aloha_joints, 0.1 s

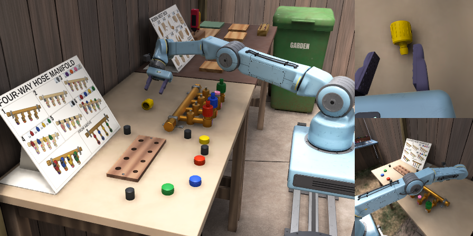R joints 18 75 -5 27 18 109 31, 774 -91 72, 14 75 -65, 99 -7 12, 54. Torso joints 494. Camera 204 1311 662, 27 -86 -44, -95 -30 0
[0.313, 1.309, -0.080, 0.463, 0.315, 1.908, 0.533, 0.75, 0.494]

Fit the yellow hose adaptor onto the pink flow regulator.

[0.313, 1.312, -0.080, 0.459, 0.316, 1.910, 0.535, 0.75, 0.494]
